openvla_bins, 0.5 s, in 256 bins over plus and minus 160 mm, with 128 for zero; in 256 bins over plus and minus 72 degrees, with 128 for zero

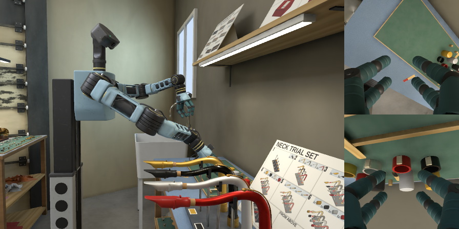R 229 266 1273, 67 74 0, 8 -7 99, 45, tips 18 -31 131, 19 31 131, -19 31 131, -19 -31 131. L 92 0 1592, 26 97 0, 71 -19 -67, 30, tips 18 23 131, 19 -23 131, -19 -23 131, -19 23 131. Base. Camera 427, 1 -100 -7

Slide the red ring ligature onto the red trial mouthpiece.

140 141 126 128 128 128 103 128 128 128 128 128 128 128 128 128 128 128 128 128 128 128 128 128 128 70 128 128 128 128 128 128 128 128 128 128 128 128 128 128 128
